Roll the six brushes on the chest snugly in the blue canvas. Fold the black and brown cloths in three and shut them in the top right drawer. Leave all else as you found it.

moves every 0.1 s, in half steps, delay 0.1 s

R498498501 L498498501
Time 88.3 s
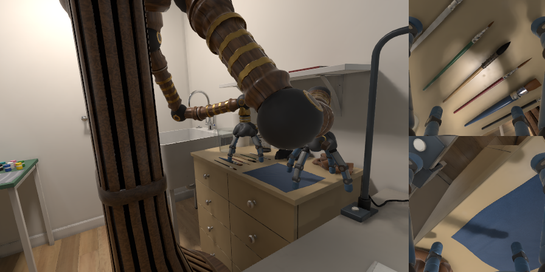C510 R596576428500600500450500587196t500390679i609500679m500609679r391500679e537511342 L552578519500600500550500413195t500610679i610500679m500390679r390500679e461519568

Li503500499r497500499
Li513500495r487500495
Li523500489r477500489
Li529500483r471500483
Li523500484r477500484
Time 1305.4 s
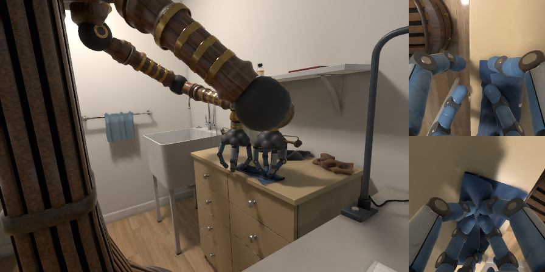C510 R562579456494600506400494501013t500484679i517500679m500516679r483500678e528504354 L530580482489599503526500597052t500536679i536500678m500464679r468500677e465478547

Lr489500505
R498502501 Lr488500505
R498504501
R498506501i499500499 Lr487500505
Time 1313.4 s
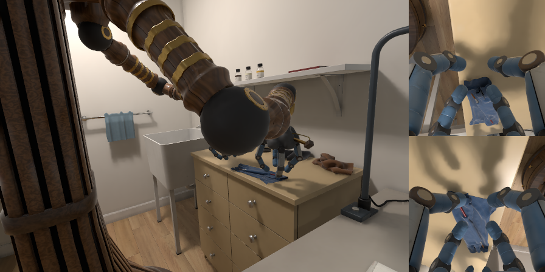C510 R566570436502596527402496521052t500464679i535500679m500535678r464500679e508509328 L525571502521597490528504596052t500536679i536500678m500464679r464500679e431477573

R505498470504504501500
R500498485
hold
hold
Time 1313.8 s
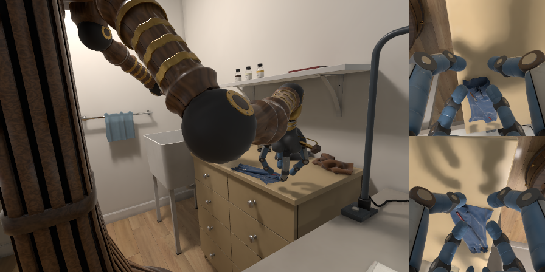C510 R567570431502595530403495523052t500464679i535500679m500535678r464500679e505510325 L525571503522597489528505596052t500536679i536500678m500464679r464500679e430477573

R496500501498502499500 L497500495t500501500i502500501m500498501r498500500
R493502502497502497500 L499500489499500502500t500507500i508500501m500492501r493500500
R491502504495500496500 L499500483501500502500t500513500i513500500m500487500r487500499
R491502504494500498500 L499500481501498502500t500516500i517500500m500483500r484500500
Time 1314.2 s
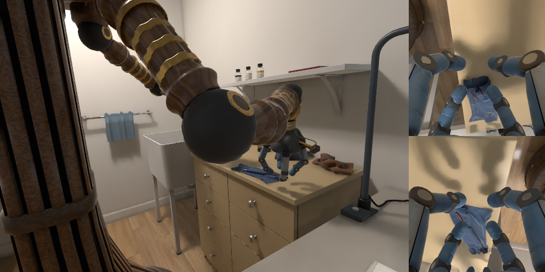C510 R566570431504596528403497524052t500464679i535500679m500535678r464500679e505510326 L525571501521597489528505596065t500543679i542500679m500458679r458500679e431478572

R489504503494502498500 L499502475501498504500t500517500i518500500m500482500r482500500
R486504504492502498500 L500504471503498505500t500516500i517500500m500482500r483500500
R484504504490500497500 L499504466503498505500r488500500
R484504504490500497500 L499502466502498507500
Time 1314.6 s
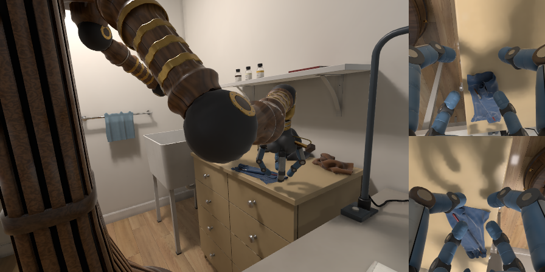C510 R564571432505597522403500524052t500464679i535500679m500535678r464500679e506510327 L525572494518598491526504597106t500563679i562500679m500437679r438500679e437479569

R482506505490502497500 L499502466500498506500e535500479
R484506506490502497500 L499502466501498504500i501500500
R484504506490502497500 L501502467503498505500
R484504504490500497500 L502502465502498507500
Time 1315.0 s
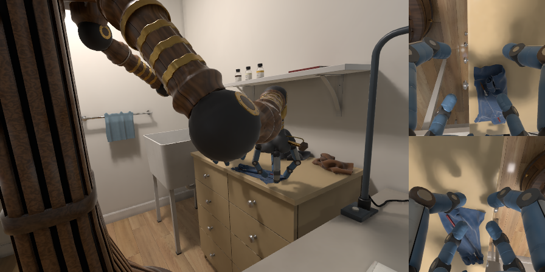C510 R562573433507598516403503526052t500464679i535500679m500535678r464500679e508510329 L526573488514599492524505597110t500564679i564500679m500435679r436500679e444480564

R484506506490500497500 L500504465502498507500
R484506506490502497500 L499504466501498504500
R482506505490502497500 L499502468501498504500
R484504506491502495500 L499502466501496504500
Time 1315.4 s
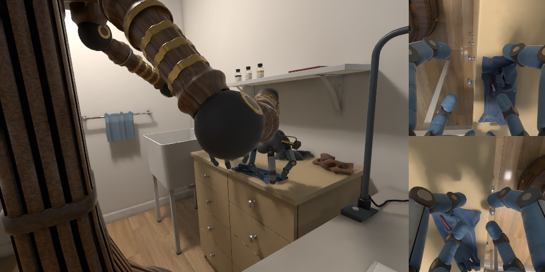C510 R559574433509599509404507526052t500464679i535500679m500535678r464500679e509510332 L526574481509599493522504597110t500564679i564500679m500435679r436500679e450481559

R484504506490500497500 L499502466503498505500
R484506504492500498500 L501502469503498505500
R486506504492500498500 L502502473501498504500
R488502505494502498500 L498502479501498504500
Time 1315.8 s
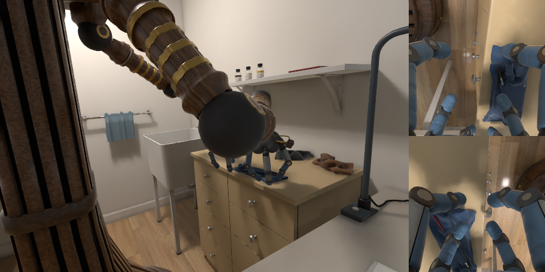C510 R555576434512599502404511526052t500464679i535500679m500535678r464500679e511511335 L527575473505600495520504598110t500564679i564500679m500435679r436500679e456483553

R491500504496502499500 L496500484
R491502502496500499500 L499500489
R493504502 L498504493500500500500
R498508501 L499508498
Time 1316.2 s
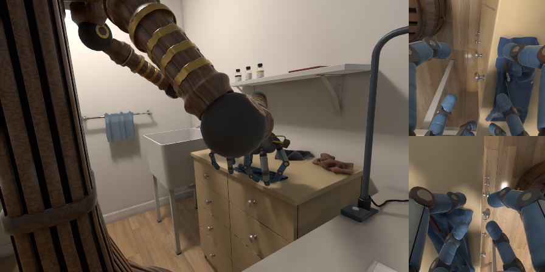C510 R554577434512599499404512526052t500464679i535500679m500535678r464500679e511511336 L527575470504600495519504598110t500564679i564500679m500435679r436500679e458483551

R498512499 L498512499
R498514499 L498516501
R498514501 L498518501500500500500
R496514501 L498516501
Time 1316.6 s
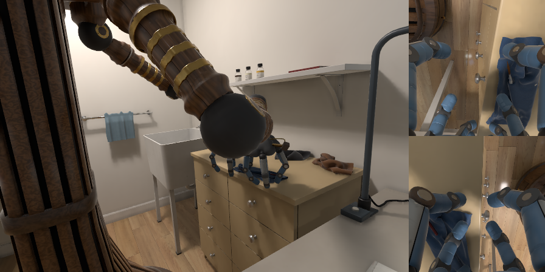C510 R554580434512599499404512526052t500464679i535500679m500535678r464500679e511511336 L527579470503600495519504598110t500564679i564500679m500435679r436500679e457485549

R496512501 L496514501
R498508499 L496510501
R499506498 L498506501
R499506496 L497504503t500501500
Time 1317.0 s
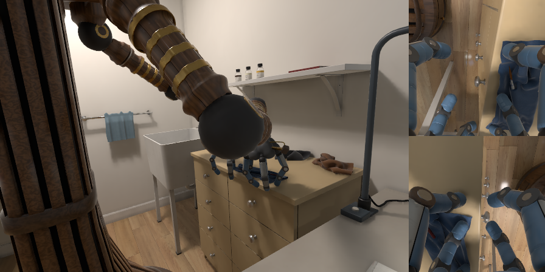C510 R554582434513599500404512526052t500464679i535500679m500535678r465500678e510512336 L527581470504600496519503598109t500564679i564500679m500435679r436500679e457486549

R502506494 Le499498504
R502504492r499500501 L495504503
R500504492r499499501 L495504503t500503501
R500506492 L494502505
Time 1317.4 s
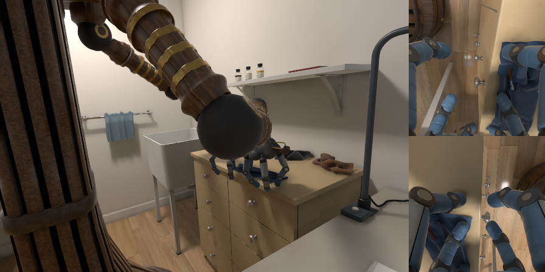C510 R554582434512599501404512526052t500464679i535500679m500535678r464502678e510512335 L527581471504600497520503598108t500563678i564500679m500435679r436500679e458485549

Rr500498501 Lt500504501
Rr500497501
Rr501497501 Lt500504501
hold
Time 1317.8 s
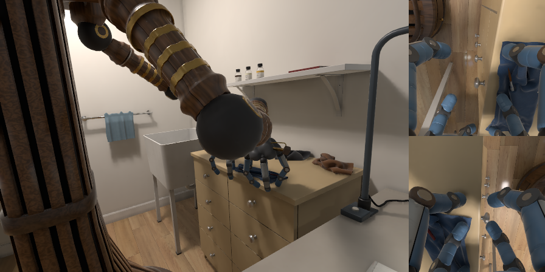C510 R555582433512599501404512526052t500464679i535500679m500535678r464501678e510511335 L526581471504600497520503598109t500564679i564500679m500435679r436500679e457485549

Rr501497501 Lt500504501
hold
Rr501497501 Lt500504501
hold
Rr500497501 L498504501
hold
L498504501496498501500t500505500
L498504501494496498500
L499502502494496498500
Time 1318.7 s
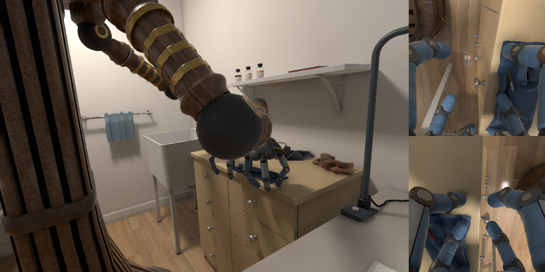C510 R555582433512599501404512526052t500464679i535500679m500535678r465500679e510511335 L526581471504600496518503598110t500565679i564500679m500435679r436500679e457485550

L499502502494496500500
Rr499497502 L502502501496492501500
L502504499498488499500t500503501
Rr499498502 L504504499498488499500
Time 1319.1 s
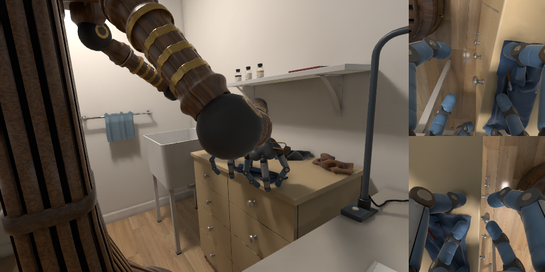C510 R555582433512599501404512526052t500464679i535500679m500535678r465499679e510511335 L527581471505600495513504599111t500566678i564500679m500435679r436500679e456486550

L504504499498488501500
L504504499498488501500t500502501
Rr498499501 L504504499498488501500
L504504501498488501500t500501501
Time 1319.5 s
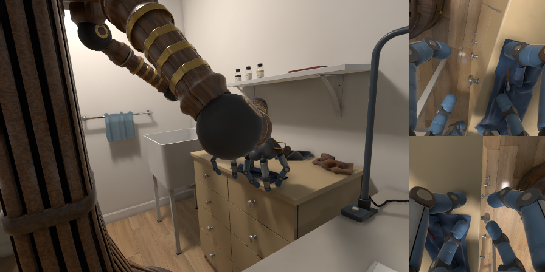C510 R555582433513599501404512526052t500464679i535500679m500535678r465499679e510511335 L529581471505600496505504600112t500567679i564500679m500435679r436500679e456487548

Rr497499501 L504504501498488501500t500500501
L502504501496488499500
L502504501496490499500
L502506501496490501500
